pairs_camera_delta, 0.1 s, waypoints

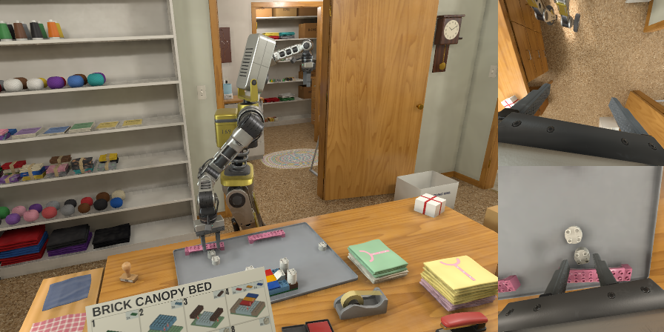R -150 320 1287, 5 94 35, -94 16 -31, 44. L 336 -481 1891, 5 94 35, -1 -35 94, 110. Base. Camera 795, -4 -94 -35

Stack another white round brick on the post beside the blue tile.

R: position x=+0 y=+24 z=+8 rotation rx=+0.0 ry=+0.0 rz=+0.0 | L: position x=+0 y=+0 z=+0 | base forward=+0 left=+0 turn_left=+0.0
